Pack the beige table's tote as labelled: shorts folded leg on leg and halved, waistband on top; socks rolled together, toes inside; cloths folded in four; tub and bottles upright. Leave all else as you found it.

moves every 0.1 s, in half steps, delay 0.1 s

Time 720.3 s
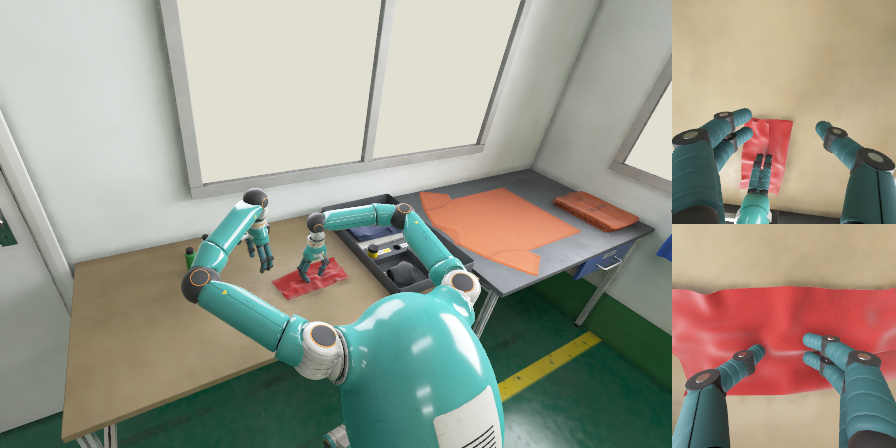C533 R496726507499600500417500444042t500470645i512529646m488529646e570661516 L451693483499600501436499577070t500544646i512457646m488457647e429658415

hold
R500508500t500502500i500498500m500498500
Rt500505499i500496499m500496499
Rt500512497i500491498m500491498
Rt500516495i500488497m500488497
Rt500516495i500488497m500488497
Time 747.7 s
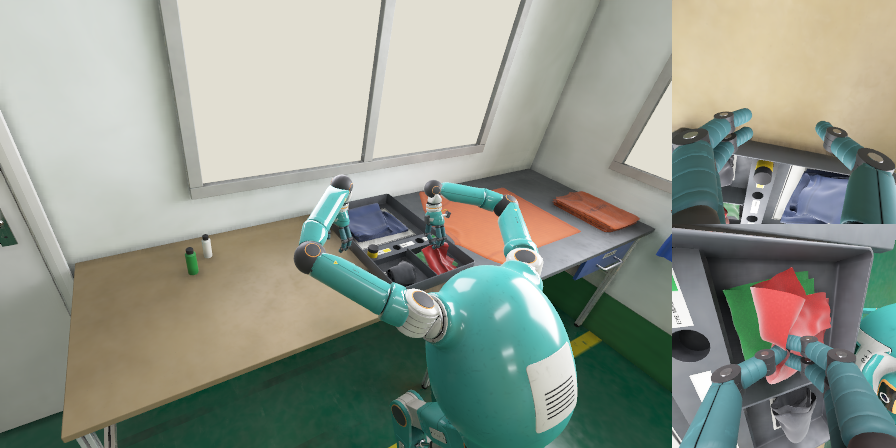C533 R618711547517594469545465418000t500495643i512506644m488506645e681667558 L515693516499600501436499577070t500544646i512457646m488457647e494658448

R496508508
R496508505499500498500
R496508505
R496510505497500500500
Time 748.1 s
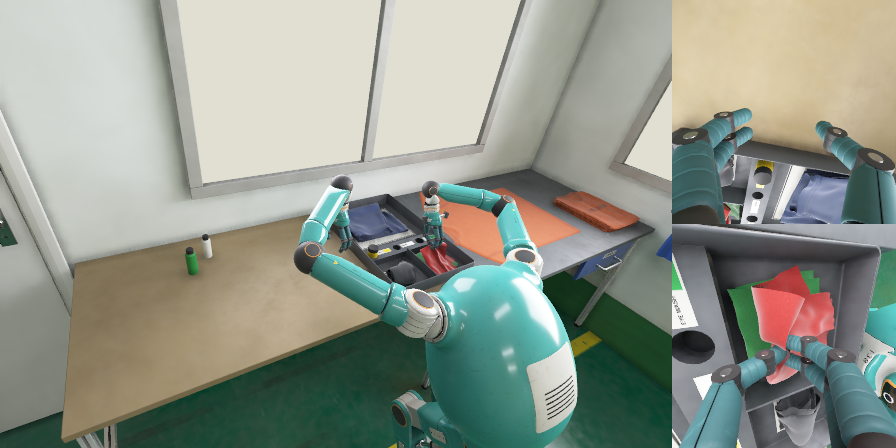C533 R617713549519593468545463418000t500495643i512506644m488506645e680668559 L515693516499600501436499577070t500544646i512457646m488457647e494658448

R498510507
R498510507
R496508505
R498508504
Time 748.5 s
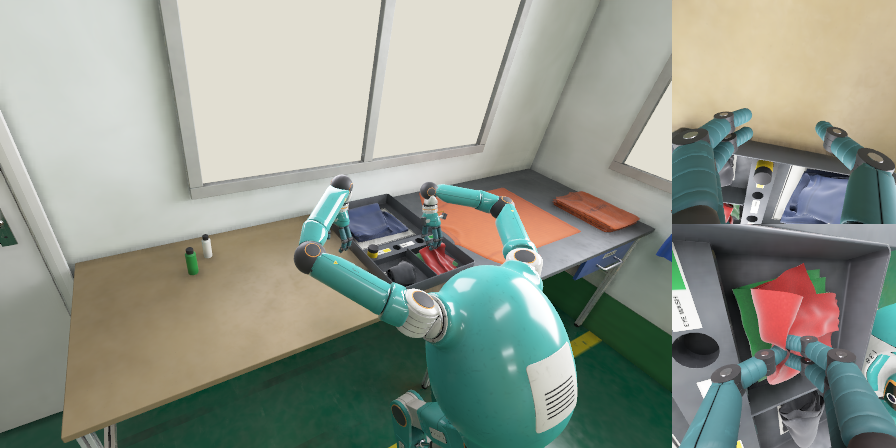C533 R617715550519593467545462419000t500495643i512506644m488506645e679669559 L515693516499600501436499577070t500544646i512457646m488457647e494658448

R498510504
R496510505
R497510502
R497510502
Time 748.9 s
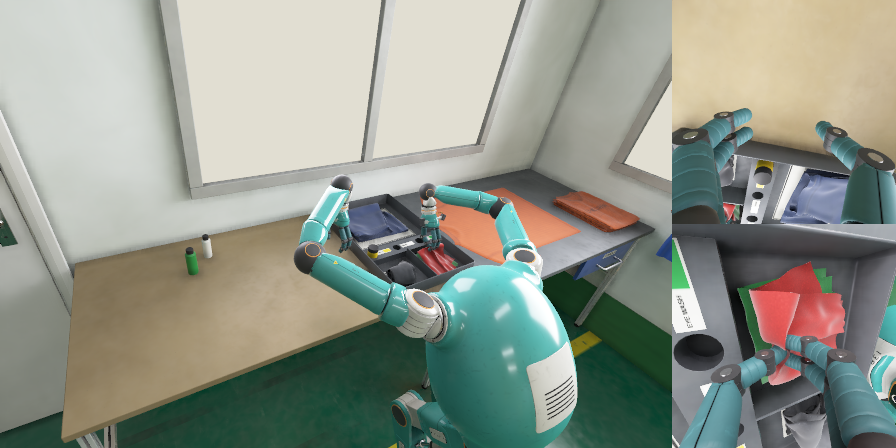C533 R616717551519593467545462419000t500495643i512506644m488506645e679670559 L515693516499600501436499577070t500544646i512457646m488457647e494658448

R498510504
R498510504
R500508503
hold
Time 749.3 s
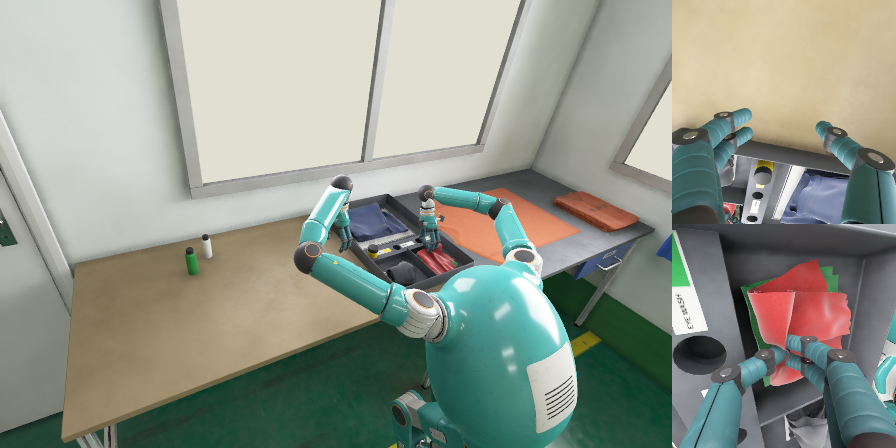C533 R616719551519593467545462419000t500495643i512506644m488506645e678671559 L515693516499600501436499577070t500544646i512457646m488457647e494658448

hold
hold
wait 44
R502494499e502488499
R502486496501500502500
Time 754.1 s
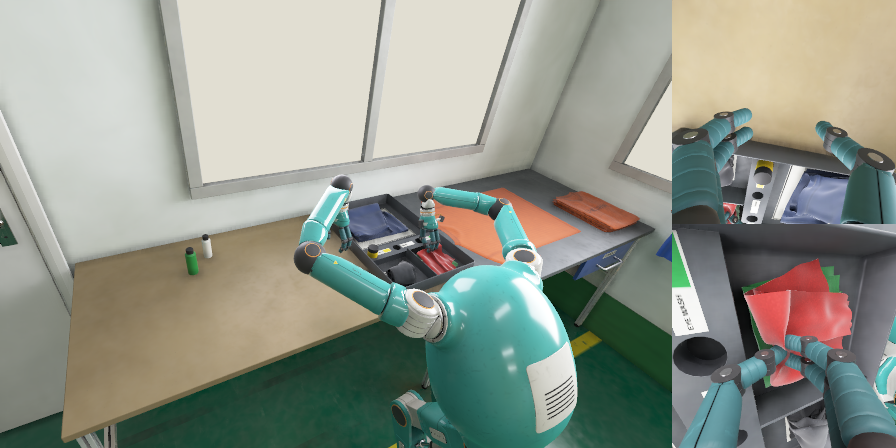C533 R616719551519593467545462419000t500495643i512506644m488506645e678670559 L515693516499600501436499577070t500544646i512457646m488457647e494658448

R504476492504500502500
R505470489504500502500
R506468488504500502500
R509470489504500502500
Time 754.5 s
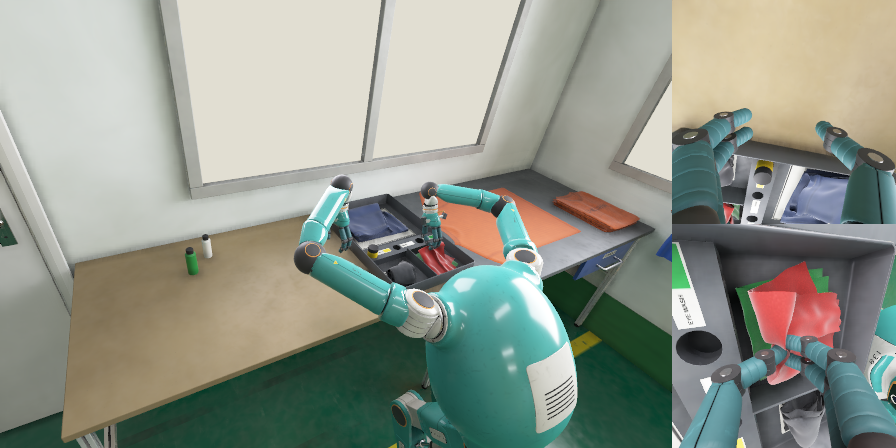C533 R617712549517594471545466418000t500495643i512506644m488506645e680667558 L515693516499600501436499577070t500544646i512457646m488457647e494658448

R509470489504500502500
R508470487504500502500
R508470484505500504500
R510472483507500502500
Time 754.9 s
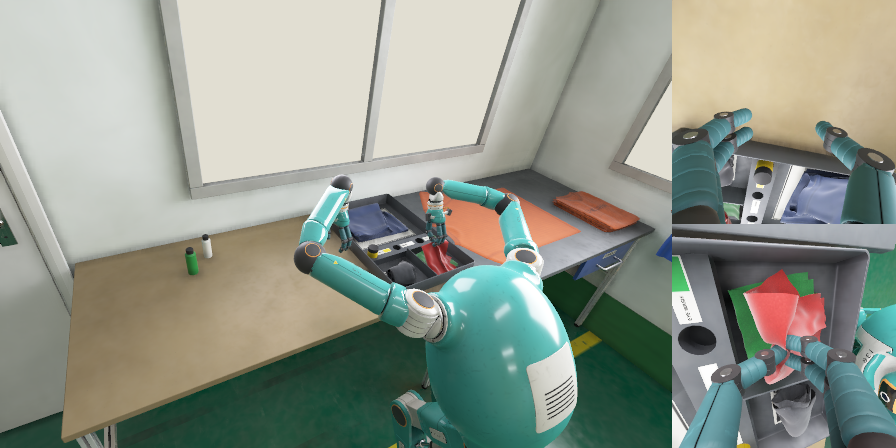C533 R619706546515595474546470416000t500495643i512506644m488506645e683664557 L515693516500600501436499577070t500544646i512457646m488457647e494658448

R511472482508500504500
R511474482506500505500
R510474480506500505500
R510474480508500504500
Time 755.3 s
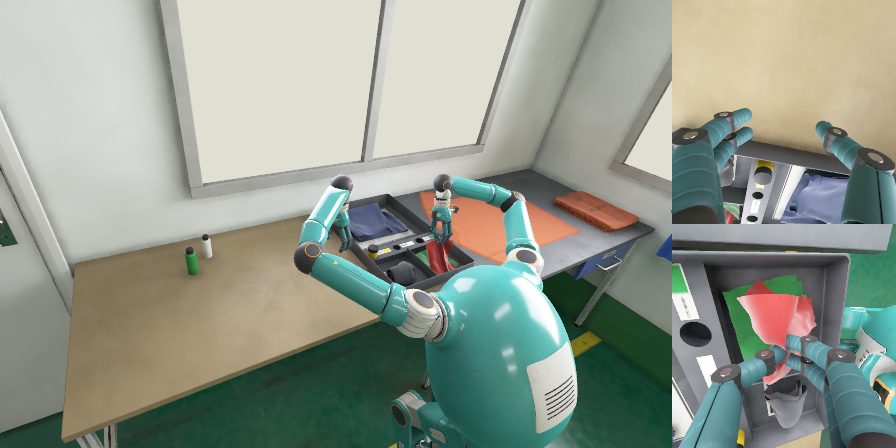C533 R621700542512597479547476415000t500495643i512506644m488506645e687661556 L515693516499600501436499577070t500544646i512457646m488457647e494658448

R511474482507500502500
R511474482505500504500
R510472483506500505500e517478490
R510472483508500504500
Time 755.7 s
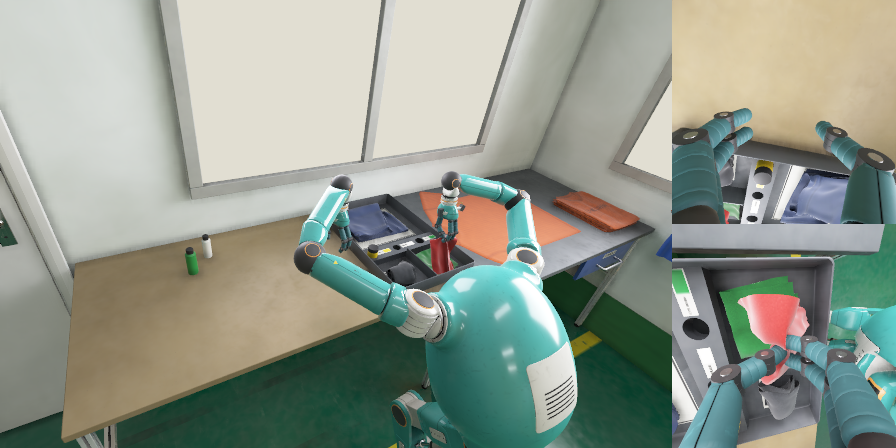C533 R623694538508599485547483414000t500495643i512506644m488506645e690657554 L515693516499600501436499577070t500544646i512457646m488457647e494658448

R510472483508500504500
R511472485508500504500
R509470486508500504500
R508468487508500504500
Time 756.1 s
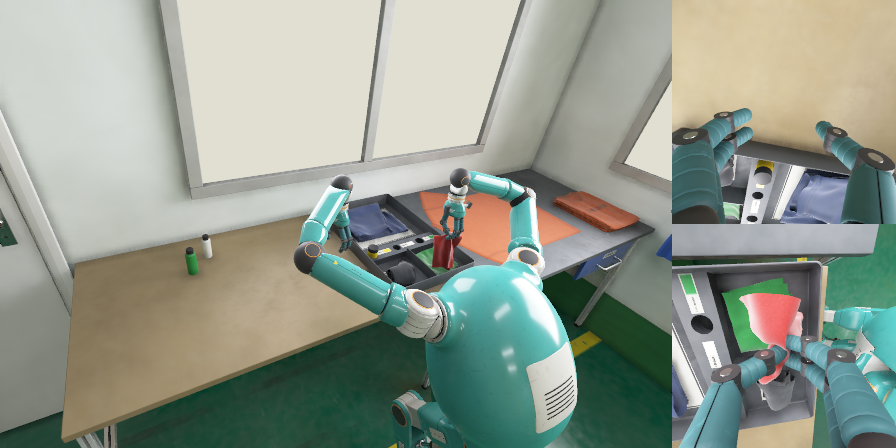C533 R625687534505600492548491413000t500495643i512506644m488506645e692653552 L515693516499600501436499577070t500544646i512457646m488457647e494658448

R506468491508500504500
R502468493506500505500
R502468496505500504500
R503468498507500502500
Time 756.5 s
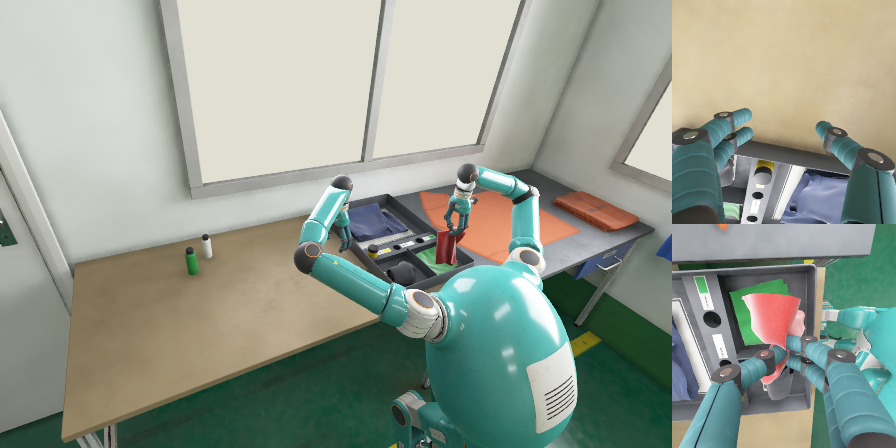C533 R626681533502600497548497412000t500495643i512506644m488506645e692650551 L515693516499600501436499577070t500544646i512457646m488457647e494658448

R500476497
R499484498502500503500
R498494501501500502500
hold
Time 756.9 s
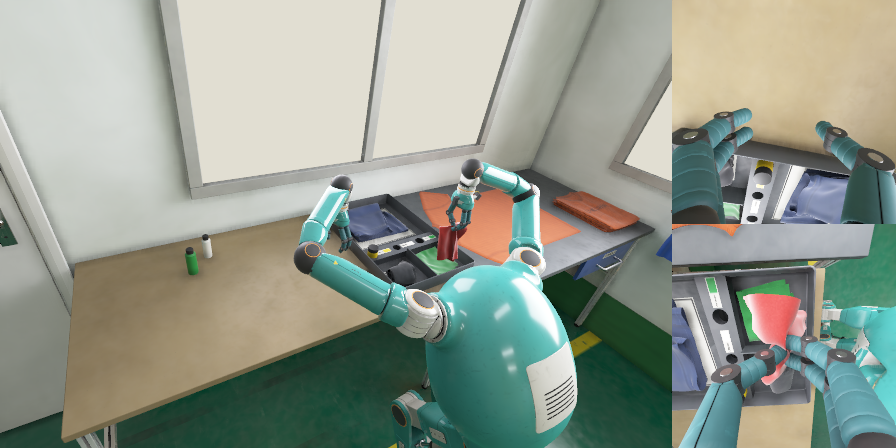C533 R626677533500600500548500412000t500495643i512506644m488507645e692648551 L515693516499600501436499577070t500544646i512457646m488457647e494658448

R500500500
hold
hold
hold
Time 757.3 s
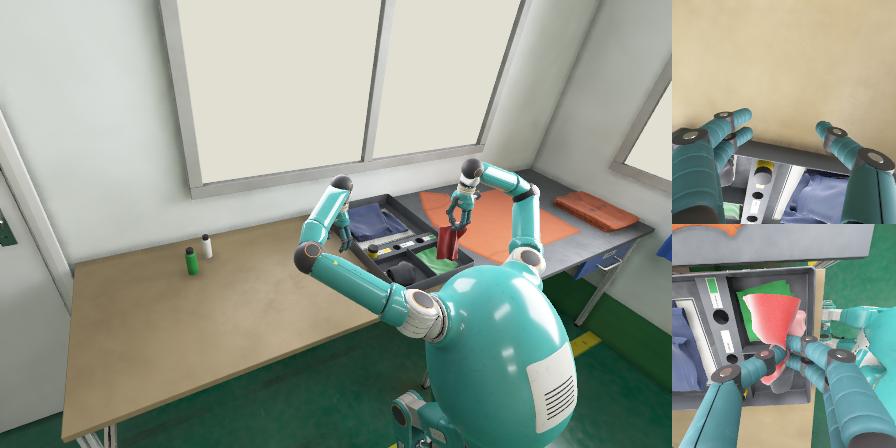C533 R626677533500600500548500412000t500495643i512506644m488507645e692648551 L515693516499600501436499577070t500544646i512457646m488457647e494658448

hold
hold
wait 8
R504500495
R508500487
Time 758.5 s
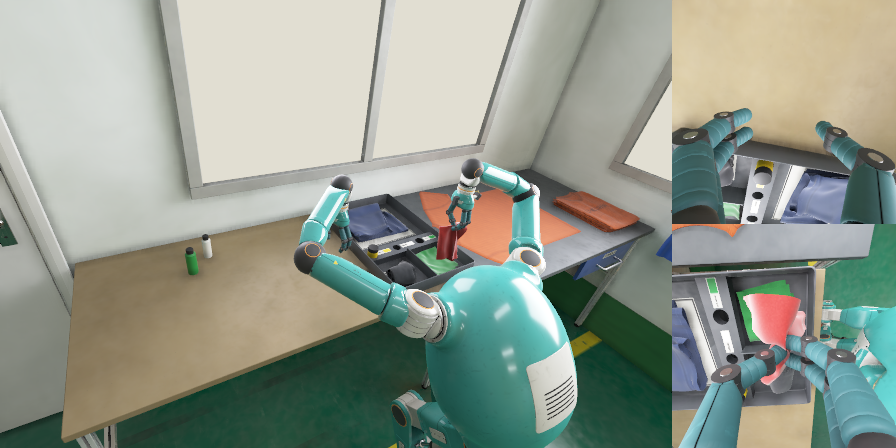C533 R626677533500600500548499412000t500495643i512506644m488507645e692648551 L515693516499600501436499577070t500544646i512457646m488457647e494658448

R512500479499500498500
R516500474e512492493
R517500473497500500500e517490490
R519500471496500498500
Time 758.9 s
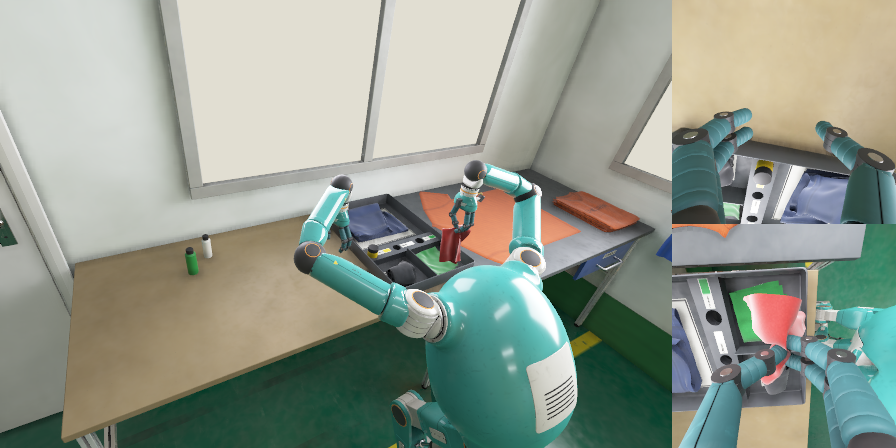C533 R629677527501600499548498412000t500495643i512506644m488507645e695647549 L515693516500600501436499577070t500544646i512457646m488457647e494658448

R519500471
R517498473497500500500
R516498471496500498500
R516500471
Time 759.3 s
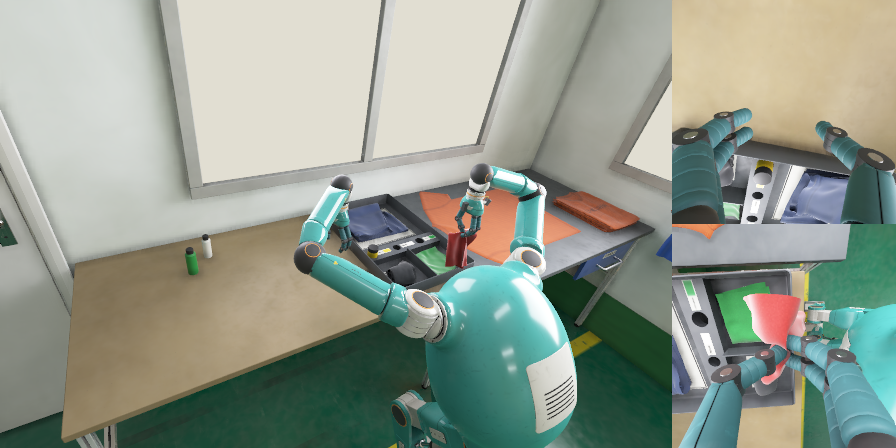C533 R633677522502600497548496412000t500495643i512506644m488507645e697646548 L515693516499600501436499577070t500544646i512457646m488457647e494658448

R517502473496500498500
R517502473495500496500
R517502473492500496500
R517504473492500496500
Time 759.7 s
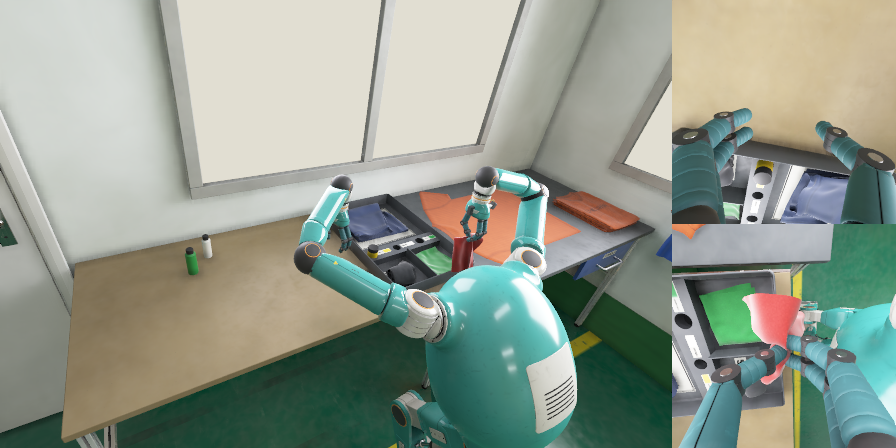C533 R637677514504600493548492413000t500495643i512506644m488506645e698646547 L515693516499600501436499577070t500544646i512457646m488457647e494658448

R516508474494500495500
R516510474494500495500
R516510474492500496500
R514512475492500496500
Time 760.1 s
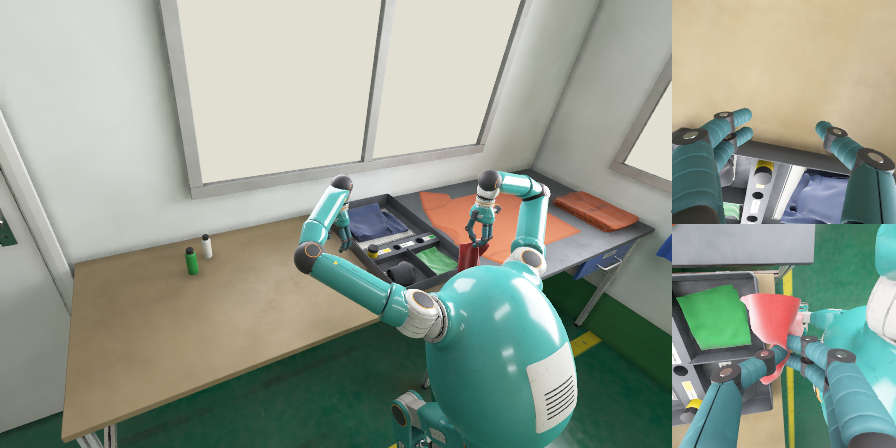C533 R640679508507599488547486413000t500495643i512506644m488506645e699646547 L515693516499600501436499577070t500544646i512457646m488457647e494658448

R512518479489500495500e509502496
R510522483487500492500
R507526490486500491500
R500528497484500492500
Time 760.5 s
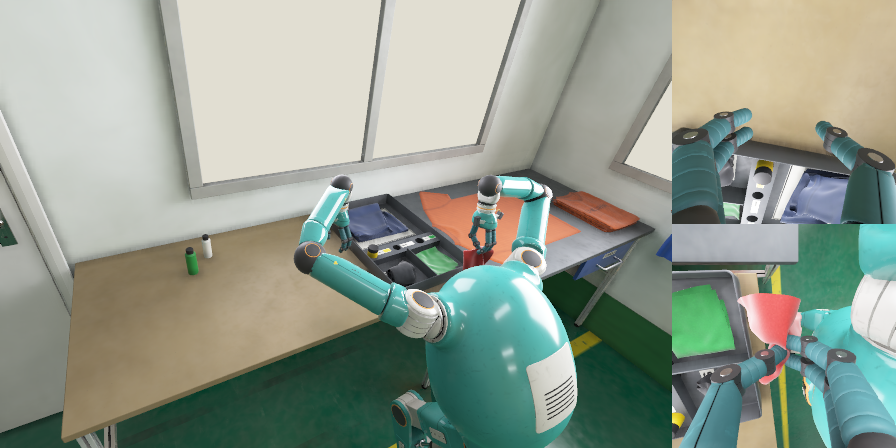C533 R643683504512597480547477415000t500495643i512506644m488506645e700648547 L515693516499600501436499577070t500544646i512457646m488457647e494658448

R500532500483500490500
R500534500483500490500
R500532500484500492500
R500532503484500492500
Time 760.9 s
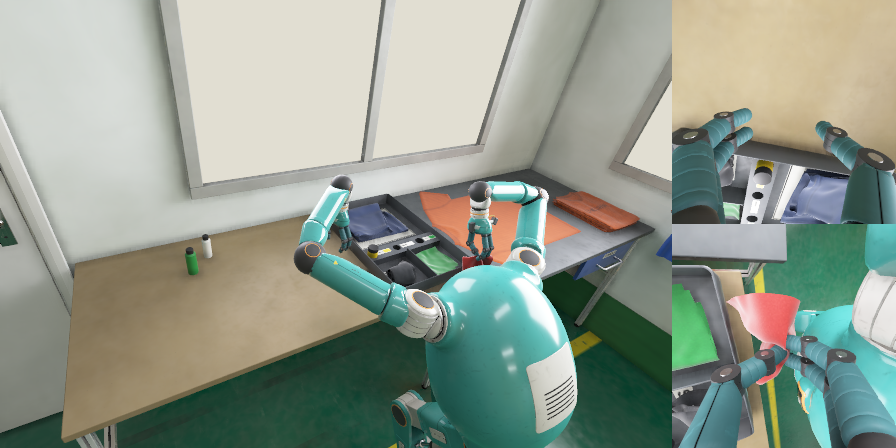C533 R643690504518593468545463419000t500495643i512506644m488506645e700653549 L515693516499600501436499577070t500544646i512457646m488457647e494658448

R498534504483500490500
R496532505483500490500
R495530506483500490500
R496530508485500489500e491516509
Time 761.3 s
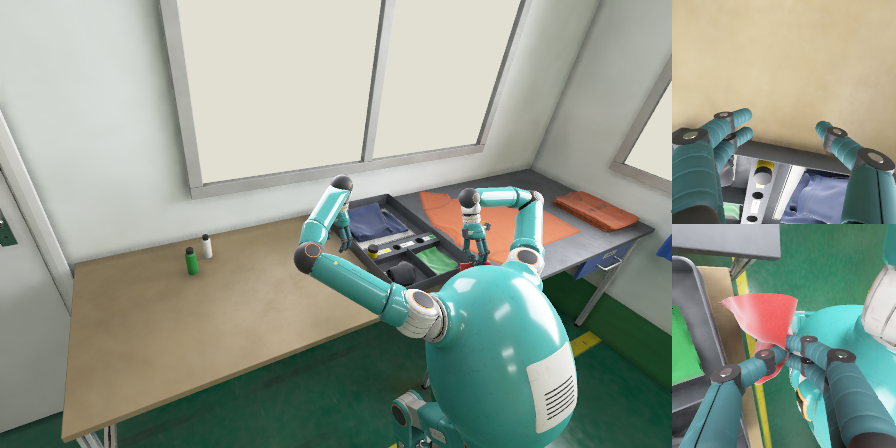C533 R642697504525586456541449424000t500495643i512506644m488506645e698658552 L515693516499600501436499577070t500544646i512457646m488457647e494658448

R494526512486500491500e489516508
R489522515484500492500
R487522519484500492500
R486518525487500492500
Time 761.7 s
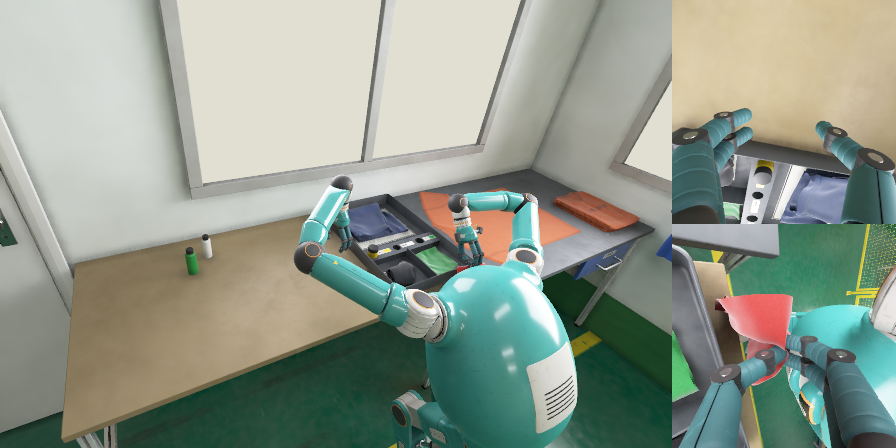C533 R641703508532577444537436433000t500495643i512506644m488506645e695663554 L515693516499600501436499577070t500544646i512457646m488457647e494658448

R486512528491500494500
R483510527492500496500
R483508527495500496500
R481504529498500497500
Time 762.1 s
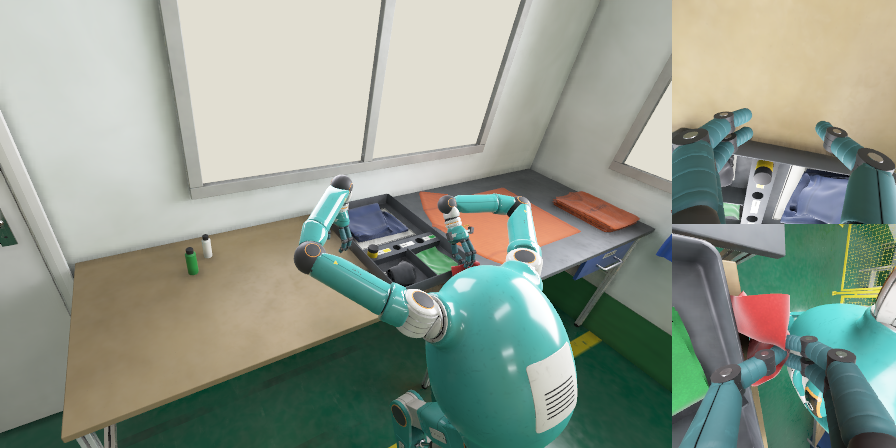C533 R638706513534572440534430437000t500495643i512506644m488506645e691667556 L515693516499600501436499577070t500544646i512457646m488457647e494658448

R484504529499500498500
R484504529497500500500
R484502529e482498503
R481502529499500498500
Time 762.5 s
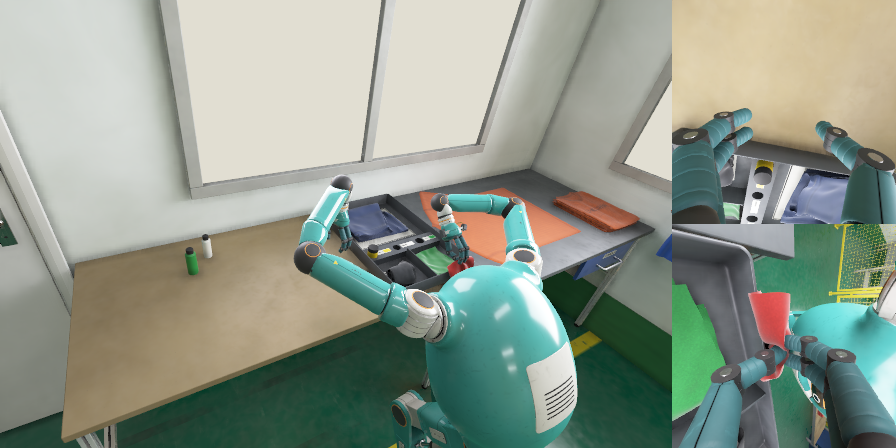C533 R634706520535570438533429438000t500495643i512506644m488506645e687668557 L515693516499600501436499577070t500544646i512457646m488457647e494658448

R481502529
R483502527
R484500529
R483500527
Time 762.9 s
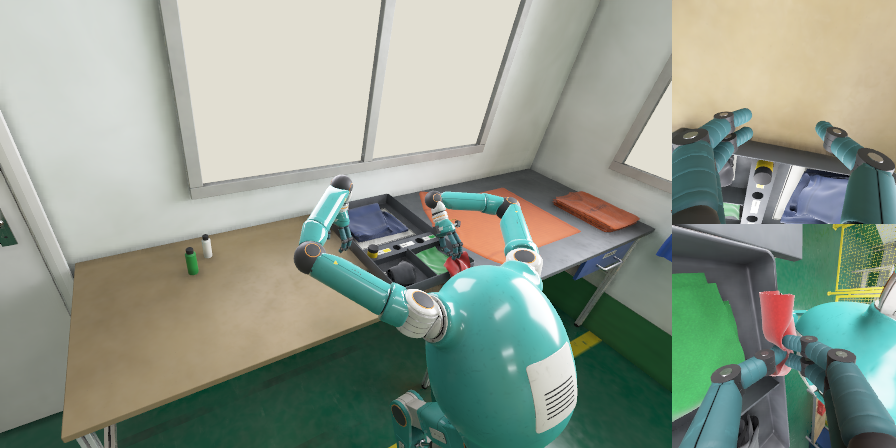C533 R630707526536569438532428439000t500495643i512506644m488506645e683669558 L515693516499600501436499577070t500544646i512457646m488457647e494658448

R487502519
R492500513
hold
hold
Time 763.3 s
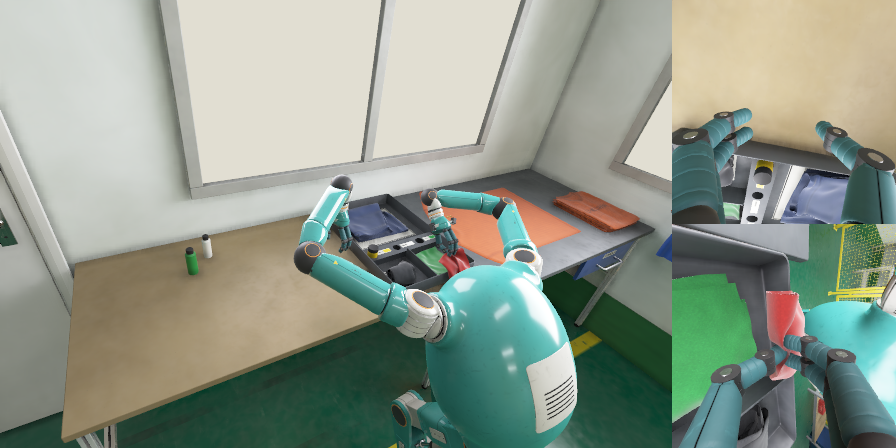C533 R628707530536570438532428438000t500495643i512506644m488506645e681670559 L515693516499600501436499577070t500544646i512457646m488457647e494658448

hold
hold
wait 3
R498502504
R496502508
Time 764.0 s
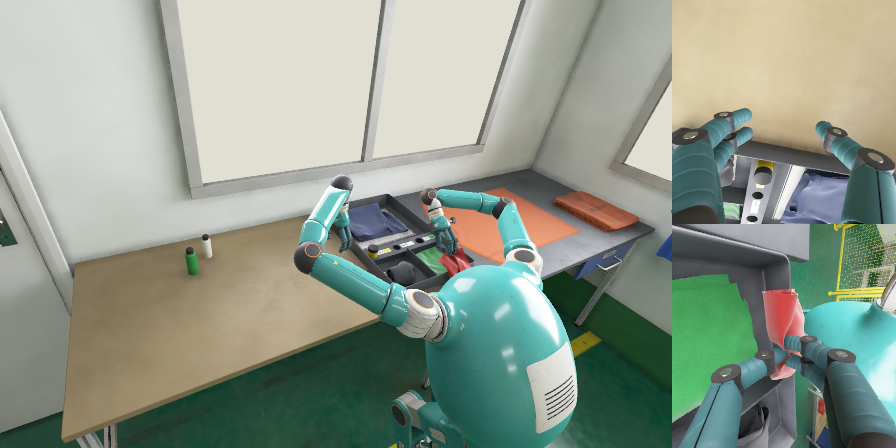C533 R628707530536570438533428438000t500495643i512506644m488506645e681670559 L515693516499600501436499577070t500544646i512457646m488457647e494658448

R491502511
R489500515501500502500
R490502517
R490502517501498502500
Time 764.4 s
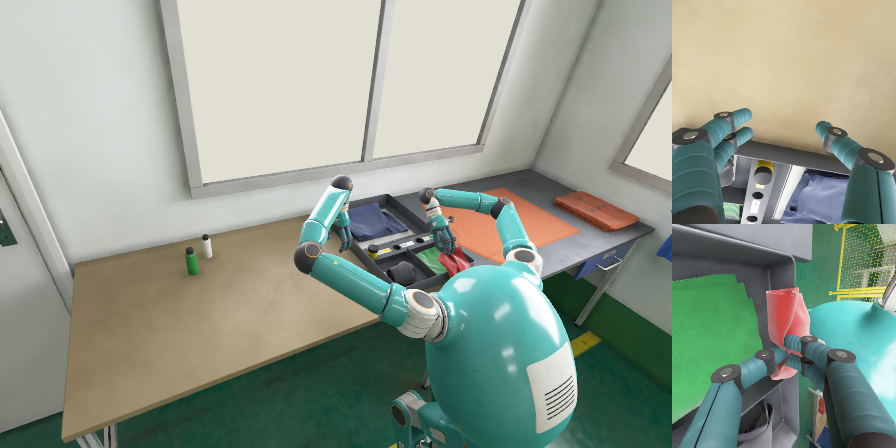C533 R626707534535570438533429438000t500495643i512506644m488506645e679670559 L515693516499600501436499577070t500544646i512457646m488457647e494658448

R489502515e488498501
R489502515501500502500e490492500
R490502517e490490500
R490502517504500502500e490492500
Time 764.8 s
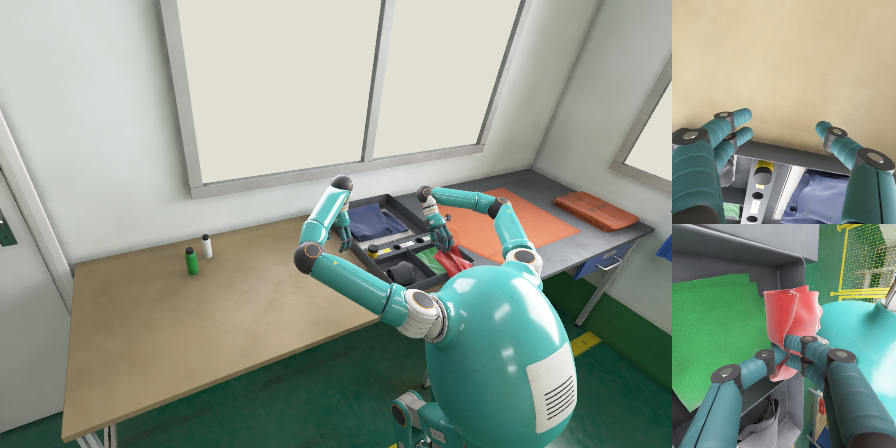C533 R624707537535571439534429438000t500495643i512506644m488506645e676669559 L515693516499600501436499577070t500544646i512457646m488457647e494658448

R490502517e490492500
R490502517e490492500
R491502514501500502500e491494501
R491504514504500502500e492494499
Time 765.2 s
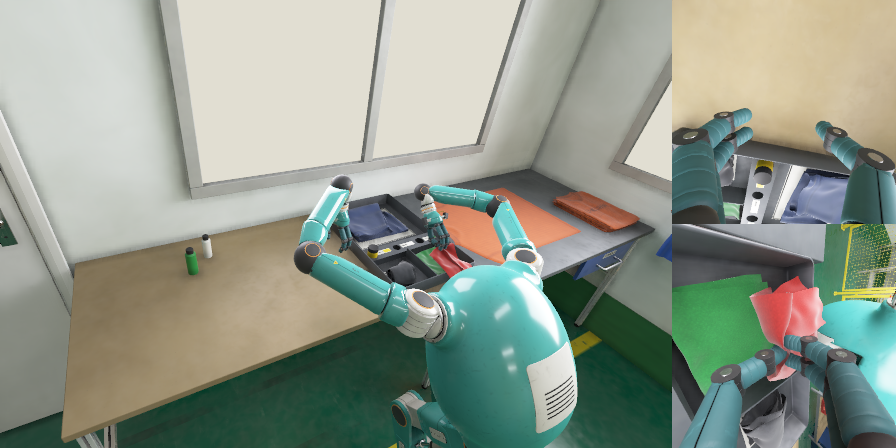C533 R622708541534572440535431437000t500495643i512506644m488506645e674668559 L515693516499600501436499577070t500544646i512457646m488457647e494658448

R492502513e490494500
R496500508e494494499
hold
hold
